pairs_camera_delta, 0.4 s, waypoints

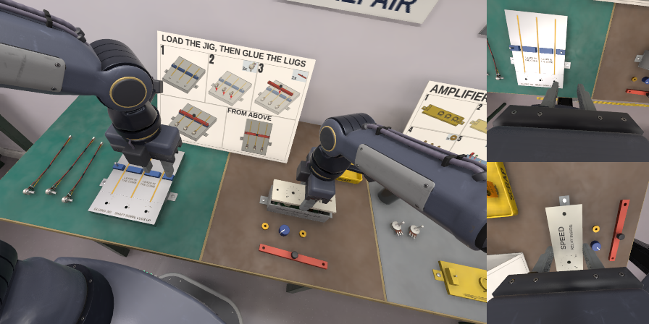R 154 80 556, -8 56 82, -18 81 -56, 57. L -179 14 471, -8 56 83, 98 20 -4, 37. Base. Camera 575, 8 -56 -83

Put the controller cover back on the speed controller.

R: position x=-1 y=+6 z=+8 rotation rx=-0.1 ry=+0.2 rz=+0.4 grip=-10 | L: position x=+0 y=+0 z=+0 | base forward=+0 left=+0 turn_left=+0.0
